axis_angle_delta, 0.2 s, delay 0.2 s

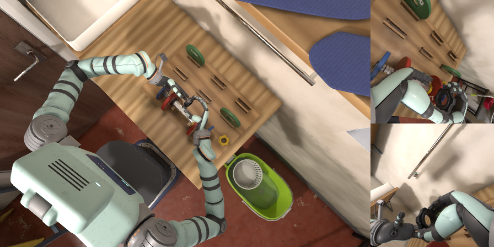R 471 -22 220, 8 100 0, 100 -8 -3, 41, tips 13 11 105, 18 64 105, 3 65 105. L 475 16 218, -8 -100 0, -31 2 95, 81, tips 13 7 104, 17 -87 105, 3 -87 105. Base. Camera 313 -148 1067, 10 10 -99, 65 -76 -1

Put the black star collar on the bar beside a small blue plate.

right position: 0.0 0.0 0.0; gripper: 2.6; thumb: 0.2 2.0 -0.3; index: -0.1 -1.2 -0.2; middle: 0.0 -0.7 -0.2
left position: -0.3 -2.7 -0.2; rotation: 0.12 0.99 0.01 0.7; gripper: 4.3; thumb: 0.0 -2.1 0.1; index: 0.0 1.9 0.1; middle: 0.0 2.1 0.0
base: 0.0 0.0 0.0
